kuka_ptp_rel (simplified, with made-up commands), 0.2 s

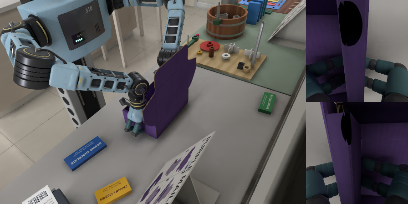R joints 99 24 -124 95 94 -64 -24, 462 -118 799, 1 -10 -100, -2 100 -10, 7, tips 19 -10 106, 19 13 106, -19 13 105, -19 -9 103. L joints 94 25 -119 93 -91 73 159, 461 129 799, 0 18 -98, -1 98 18, 12, tips 19 5 106, 19 -23 109, -19 -23 109, -19 5 107. Torso joints 658. Base. Camera 903 -520 1486, -49 55 -67, 79 61 -8

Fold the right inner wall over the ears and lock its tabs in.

R: PTP_REL {A1 0.57, A2 2.21, A3 0.71, A4 1.81, A5 0.16, A6 0.96, A7 -0.61}
R: GRIP(6.1)
L: PTP_REL {A1 0.10, A2 0.11, A3 -0.03, A4 0.36, A5 -0.12, A6 -0.01, A7 0.26}
L: GRIP(15.0)
L: SET_index({index_x 0.0, index_y -1.6, index_z 0.0})
